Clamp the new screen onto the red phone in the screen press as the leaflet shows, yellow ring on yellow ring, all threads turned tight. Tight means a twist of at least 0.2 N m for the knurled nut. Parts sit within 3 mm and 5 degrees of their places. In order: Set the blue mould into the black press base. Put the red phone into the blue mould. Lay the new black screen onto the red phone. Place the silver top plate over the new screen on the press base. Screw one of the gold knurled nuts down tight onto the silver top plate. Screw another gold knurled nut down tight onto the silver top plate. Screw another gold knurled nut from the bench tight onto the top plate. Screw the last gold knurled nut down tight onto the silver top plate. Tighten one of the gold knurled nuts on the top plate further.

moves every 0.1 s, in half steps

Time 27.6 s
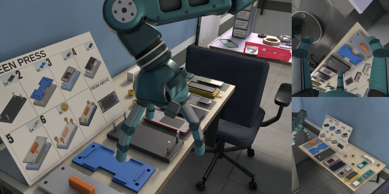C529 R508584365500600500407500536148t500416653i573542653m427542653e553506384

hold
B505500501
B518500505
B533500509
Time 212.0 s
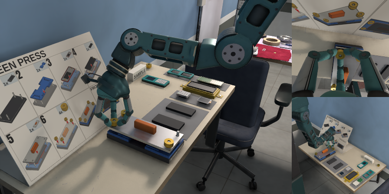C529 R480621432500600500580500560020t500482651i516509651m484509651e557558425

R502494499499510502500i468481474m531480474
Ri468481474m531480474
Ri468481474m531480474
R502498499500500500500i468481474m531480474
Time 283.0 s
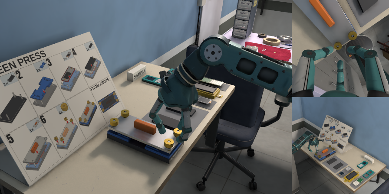C529 R524609407499600501599501485045t500469652i527515652m473516652e602561378

R565440475
R558452479
R546462484
R530474488
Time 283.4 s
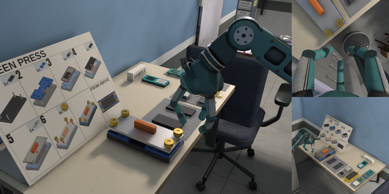C529 R536598402499600501599501485045t500469652i527515652m473516652e611563374

R519484493
R509492496
hold
hold
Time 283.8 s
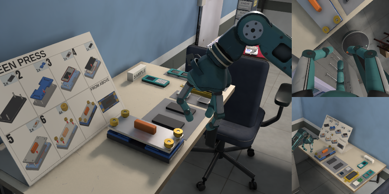C529 R538596401500600501599500485045t500469652i527515652m473516652e612563374

hold
hold
hold
hold
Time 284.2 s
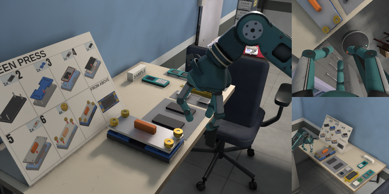C529 R538596401500600500599500485045t500469652i527515652m473516652e612563374

hold
hold
hold
hold
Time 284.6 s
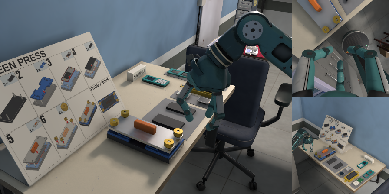C529 R538596401500600500599500485045t500469652i527515652m473516652e612563374

done
